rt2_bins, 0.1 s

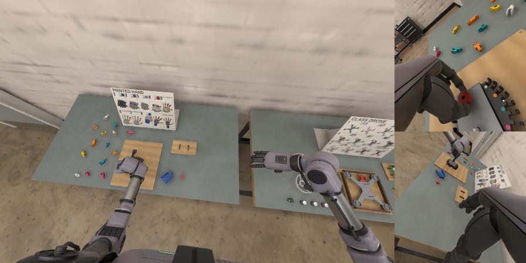R 340 -300 299, 0 1 -100, 18 98 1, 96, tips 15 -12 123, 26 105 124, 5 106 125, -16 106 122, -40 102 103. L 296 477 51, -1 0 -100, 6 -100 0, 10, tips 15 -29 124, 22 -63 125, 5 -44 66, -12 -41 58, -27 -39 53. Base. Camera 218 6 944, 39 4 -92, 11 -99 0

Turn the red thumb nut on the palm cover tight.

0 128 128 128 128 128 128 0 128 128 128 128 128 128 128 128 128 128 128 128 128 128 128 128 129 128 128 128 84 255 129 127 128 128 129 127 128 128 128 128 128 128 128 128 128 128 128 128
